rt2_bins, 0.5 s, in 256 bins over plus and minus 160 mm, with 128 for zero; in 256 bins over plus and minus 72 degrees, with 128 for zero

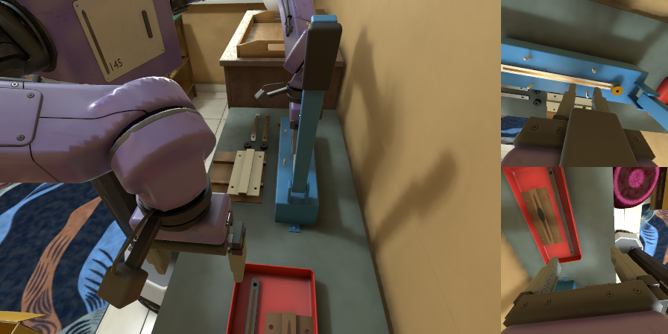R 482 -328 196, 0 0 -100, -96 -29 0, 94. L 510 56 130, 1 -3 -100, 31 -95 3, 33. Base. Camera 624 -451 524, -32 67 -67, 91 40 -4

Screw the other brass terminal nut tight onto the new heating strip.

0 128 128 128 128 128 128 0 89 206 127 129 128 78 162 128 128 128
